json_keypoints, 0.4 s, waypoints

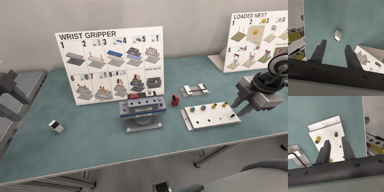R 280 -427 933, 0 0 -100, -99 14 0, 28. L 379 280 1034, 0 0 -100, 100 -9 0, 46. Base. Head -13 50. Camera 115 -18 1312, 63 -15 -76, -23 -97 0
{"right": {"points": [279.9, -427.0, 1053.3, 303.4, -430.1, 933.3, 255.9, -423.6, 933.4]}, "left": {"points": [378.8, 280.4, 1153.9, 412.0, 277.3, 1034.0, 346.3, 282.9, 1033.8]}, "base": [0.0, 0.0, 0.000], "head": [-0.231, 0.868]}

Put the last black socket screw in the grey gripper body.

{"right": {"points": [278.0, -430.8, 1021.6, 301.5, -433.8, 901.6, 254.0, -426.9, 901.7]}, "left": {"points": [378.9, 280.6, 1153.5, 412.1, 277.4, 1033.6, 346.4, 283.1, 1033.4]}, "base": [-0.1, 0.0, 0.000]}
